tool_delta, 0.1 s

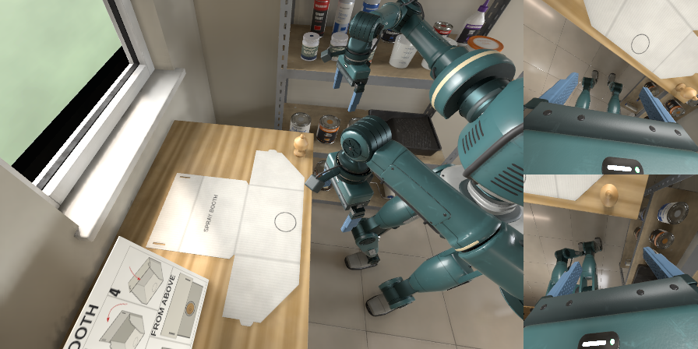R 262 513 697, 0 100 0, -22 0 97, 110. L 168 513 301, 0 100 0, -22 0 97, 110. Base. Camera 783, 0 80 60, 100 0 0

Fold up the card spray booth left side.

hold
